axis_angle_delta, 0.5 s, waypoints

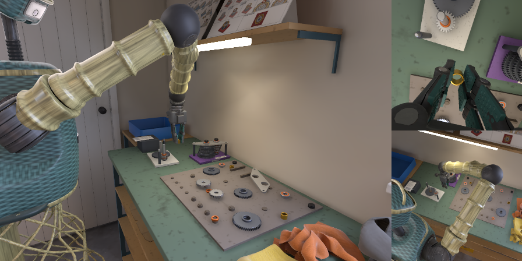R 649 77 150, 0 0 -100, 100 -3 0, 18. Base. Camera 236 -998 499, 42 87 -26, 90 -43 0

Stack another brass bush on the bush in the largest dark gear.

position: -4.8 15.1 -1.2; rotation: 0.90 0.44 0.00 0.5; gripper: 0.0
